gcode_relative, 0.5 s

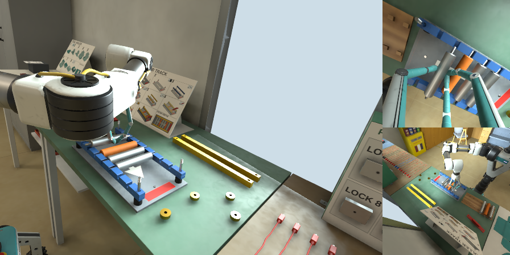R 482 -196 63, -4 0 -100, 15 -99 0, 16, tips 0 -33 199, 5 3 199, -3 3 199. Base. Camera 210 -890 453, 62 68 -38, 77 -62 16

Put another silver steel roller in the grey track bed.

G91 G1 X0.2 Y1.0 Z-13.0 A0.0 B0.0 C0.0 S24.6
